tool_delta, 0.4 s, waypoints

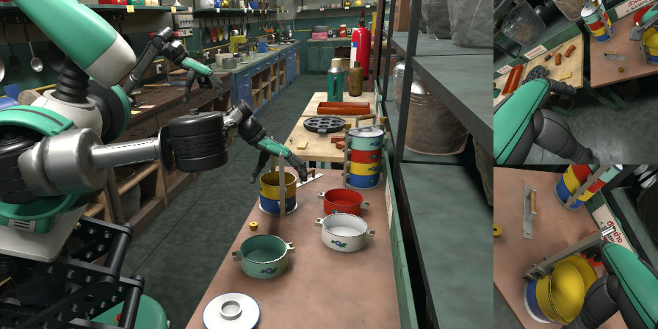R 63 424 902, -1 99 -12, 99 2 11, 96, tips 15 -24 116, 21 118 117, 4 119 118, -13 118 114, -27 113 96. L -157 232 1155, 0 100 0, -99 0 -13, 96, tips 15 12 123, 23 -106 124, 6 -106 125, -10 -40 66, -22 -39 60. Base. Camera 507, -2 38 92, 100 6 0

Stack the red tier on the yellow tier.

R495512411499500494500t499499500i500500500m500500500r500500500l499502497 L500500500t500500500i500500500m500500500r500500500l500500500 B500500500
